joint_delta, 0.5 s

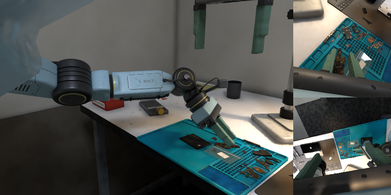R joints 117 16 -100 69 -65 98 -127, 503 -81 1060, 0 0 -100, 0 100 0, 110. L joints 66 2 -53 35 -100 57 -49, 662 -13 789, 29 -63 -72, -90 -43 1, 30. Torso joints 176. Camera 118 -335 1095, 59 75 -29, 78 -62 -2

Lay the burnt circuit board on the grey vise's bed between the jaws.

L492501498500498491500500
